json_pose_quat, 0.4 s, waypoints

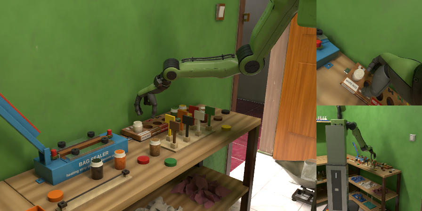R 529 -406 901, 1 -1 -100, 78 -62 2, 50, tips 15 14 124, 24 79 125, 6 79 125, -10 40 66. Base. Camera 546 795 1320, -5 -95 -30, -100 5 1
{"arm": {"position": [0.529, -0.406, 0.901], "rotation": [0.008, 0.901, 0.434, 0.004], "gripper": 0.050, "thumb": [0.015, 0.014, 0.124], "index": [0.024, 0.079, 0.125], "middle": [0.006, 0.079, 0.125], "ring": [-0.010, 0.040, 0.066]}, "base": [0.000, 0.000, 0.000]}

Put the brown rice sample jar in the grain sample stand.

{"arm": {"position": [0.501, -0.249, 0.889], "rotation": [-0.002, 0.790, 0.613, -0.001], "ring": [-0.010, 0.041, 0.066]}}
